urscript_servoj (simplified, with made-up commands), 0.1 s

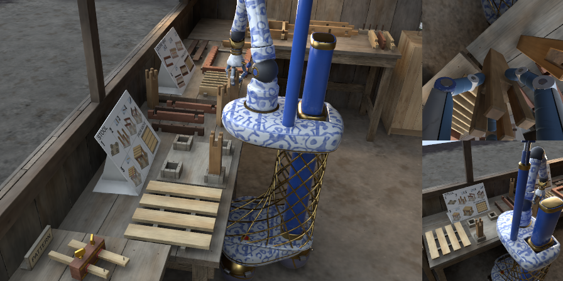R joints 48 18 -16 130 9 32 -93, 214 -306 944, 0 -1 -100, 93 36 0, 42, tips 0 -22 144, 29 14 145, -29 15 146. Torso joints 579. Base. Camera 37 1700 1816, 12 -84 -53, -99 -16 3
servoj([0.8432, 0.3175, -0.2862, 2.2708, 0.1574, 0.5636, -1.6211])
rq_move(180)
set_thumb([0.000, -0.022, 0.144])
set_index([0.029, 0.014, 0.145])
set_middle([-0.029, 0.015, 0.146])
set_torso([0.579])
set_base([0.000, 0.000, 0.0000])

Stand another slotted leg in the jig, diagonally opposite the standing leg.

servoj([0.7496, 0.2376, -0.2756, 2.2397, 0.0946, 0.6746, -1.5492])
rq_move(207)
set_thumb([0.000, -0.012, 0.140])
set_index([0.006, 0.007, 0.136])
set_middle([-0.005, 0.006, 0.137])
set_base([0.000, 0.000, 0.0001])
